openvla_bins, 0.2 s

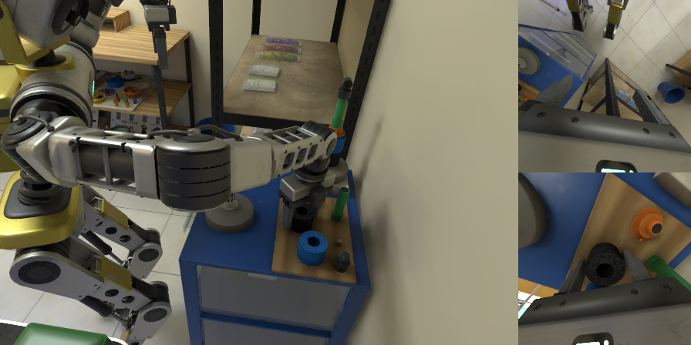R 94 103 741, -6 78 62, 84 -29 46, 68. L -247 -294 821, -6 79 61, -34 -60 73, 110. Base. Camera 558, 6 -79 -61

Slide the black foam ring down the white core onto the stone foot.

128 128 128 128 128 128 150 128 128 128 128 128 128 255 128 128 128
